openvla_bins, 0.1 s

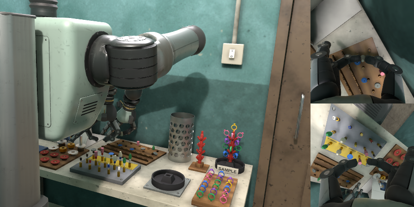R -200 140 1093, -14 97 20, -96 -9 -25, 20, tips 0 -20 129, 23 102 130, 0 18 130, -23 102 129. L -160 146 1371, -29 85 44, 85 1 53, 7, tips 0 15 128, 23 -81 144, 0 -10 130, -23 -85 142. Base. Camera 500, 5 -97 -22

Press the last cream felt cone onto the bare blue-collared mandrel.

141 110 125 129 127 129 40 128 128 128 128 128 128 128 128 128 128 128 128 113 116 116 128 114 125 0 128 128 128 128 128 128 128 128 128 128 129 128 128 128 128
